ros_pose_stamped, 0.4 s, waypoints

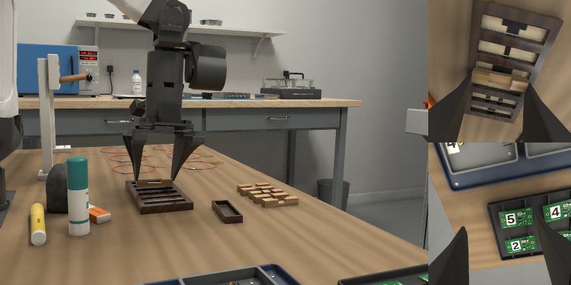R 397 -297 915, -5 1 -100, 0 100 1, 75. L 316 297 838, -7 -12 -99, 100 0 -7, 59. Camera 178 -355 993, 35 93 -15, 94 -35 2
right_pose: {position: {x: 0.3974, y: -0.2965, z: 0.9148}, orientation: {x: 0.002, y: -1.000, z: -0.005, w: 0.027}}
right_gripper: {position: 0.0750}
left_pose: {position: {x: 0.3161, y: 0.2973, z: 0.8377}, orientation: {x: 0.704, y: 0.707, z: -0.066, w: 0.017}}
left_gripper: {position: 0.0588}

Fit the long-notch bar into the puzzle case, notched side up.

left_pose: {position: {x: 0.3183, y: 0.3014, z: 0.8305}, orientation: {x: 0.702, y: 0.709, z: -0.065, w: 0.016}}
left_gripper: {position: 0.0488}
